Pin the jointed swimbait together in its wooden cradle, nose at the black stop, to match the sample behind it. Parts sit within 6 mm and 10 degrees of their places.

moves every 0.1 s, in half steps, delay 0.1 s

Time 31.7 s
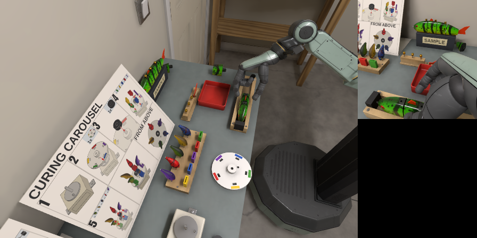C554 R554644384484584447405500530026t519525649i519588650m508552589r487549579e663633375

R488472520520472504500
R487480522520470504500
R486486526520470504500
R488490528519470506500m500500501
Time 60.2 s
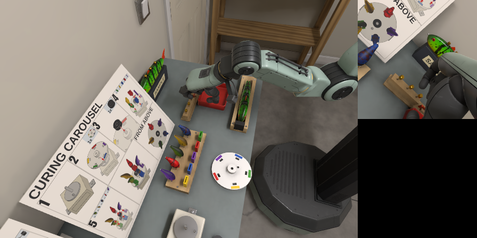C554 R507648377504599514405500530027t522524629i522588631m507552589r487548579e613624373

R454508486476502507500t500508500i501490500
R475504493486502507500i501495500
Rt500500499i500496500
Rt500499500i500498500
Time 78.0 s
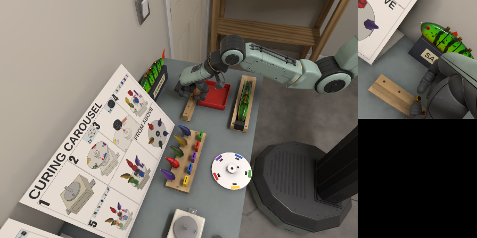C554 R504657389500600500405500531009t522536629i523577631m508552590r487548579e616625380

R500502502
R498504502502502498500
hold
hold
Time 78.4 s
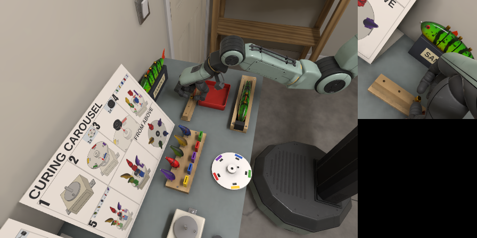C554 R504657389500600501405500532009t522536629i523577631m508552590r487548579e616625380

hold
Rt500503500i501496500
Rt500504500i501495500
Ri501495500
Rt500502500i500495500
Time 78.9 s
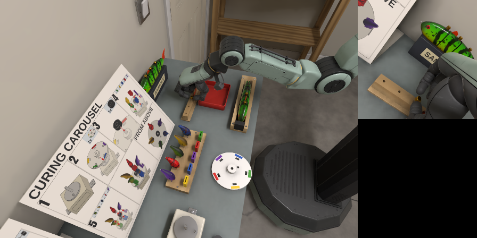C554 R504657389500600501405500532005t522538629i524574631m508552590r487548579e616625380

Ri500495500
Rt500502500i501495500
Rt500504500i501495500
Rt500500499i500499500
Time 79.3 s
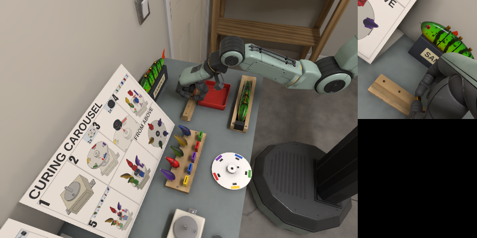C554 R504657389500600501405500532000t522541629i525567631m508552590r487548579e616625380

Rt500501498i500499498m500500498r500500499
Rm500500496r500500497
R500486502t500503499i500497499r500500496
R500460502m500500496r500500496
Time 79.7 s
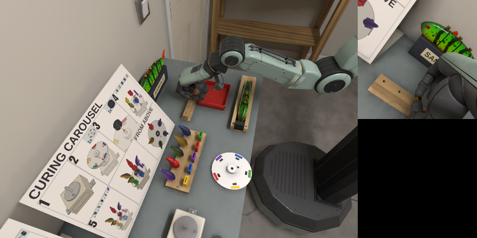C554 R504657389500600501405500532000t522541628i525567630m508552588r487549578e616625380

R508436502m500500497r500501497
R522426505m500500497
R549438509
R581462513500500500500
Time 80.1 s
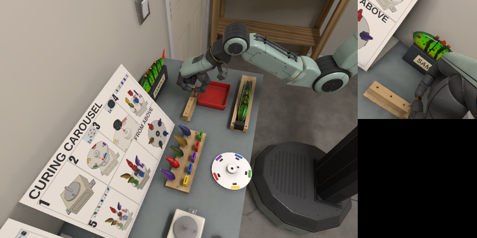C554 R507643390499600501405499532000t522541628i525566631m508552583r487549574e615625380

R601486516500500500500
R609496515500500500500
R612500514502500500500
R610502513
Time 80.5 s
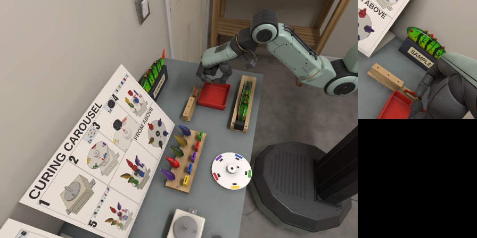C554 R526640392498600501405498532000t522541628i525566631m508552582r487550574e629630381

R607504515500500498500
R605504514
R589506513500500500500
R563512510
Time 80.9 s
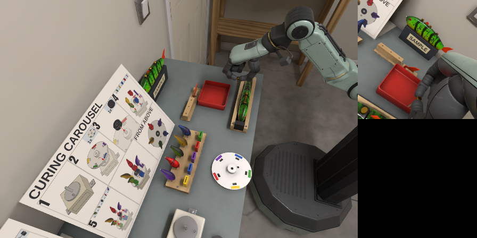C554 R549640395497600502405497532000t522541628i525566631m508552582r487549574e650634379

R538512506
hold
R502502500
hold
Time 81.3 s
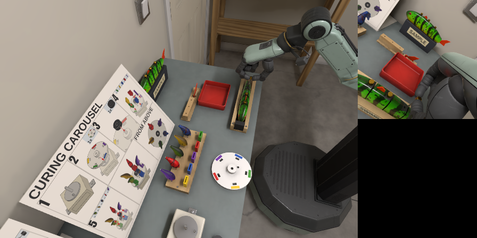C554 R559642396497600502405496532000t522541628i525566631m508552582r487549574e660634378

hold
R500508500
R498514498500500502500
R498512498
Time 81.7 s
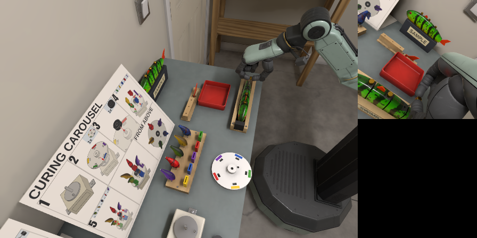C554 R559642396497600502405496532000t522541628i525566631m508552582r487549574e661634378

R498508500
R498508500
R500510500
hold
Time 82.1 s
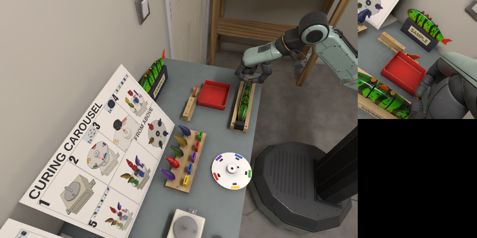C554 R558645396496600502405496532000t522541628i525566631m508552582r487549574e663634377

hold
hold
R500508500
R500516502
